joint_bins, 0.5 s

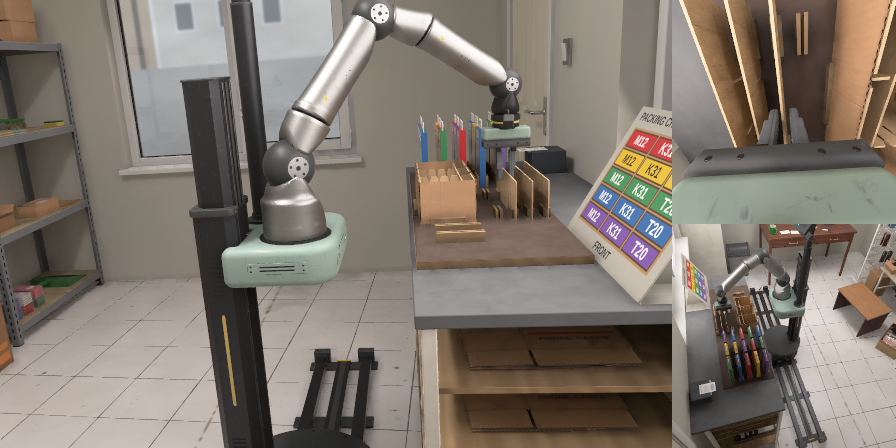R joints -33 32 -13 93 8 56 106, 544 214 958, 0 0 -100, -100 0 0, 16. Torso joints 496. Base. Camera 298 -1296 1251, -12 96 -25, 99 11 -7

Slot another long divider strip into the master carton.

128 125 127 126 127 134 128 0 128 128 128 128
